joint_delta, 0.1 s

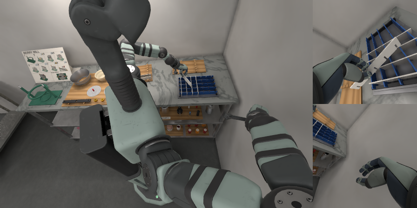R joints 152 36 28 128 18 8 -40, 483 -133 302, 14 8 -99, 85 49 17, 14, tips 13 26 105, 20 53 106, 5 52 106, -9 34 55. L joints 80 86 76 104 30 16 -77, 461 429 84, 1 -3 -100, -100 -4 -1, 1, tips 12 -33 104, 20 -46 105, 6 -46 106, -8 -35 52. Torso joints 829. Base. Camera 85 -301 862, 9 58 -81, 93 -34 -13

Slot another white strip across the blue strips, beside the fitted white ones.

R501501500501500500500501t499500500i500500500m500499500r500500499 L516398497414501429444499t501497499i500501500m500502499r500500499 B500500500
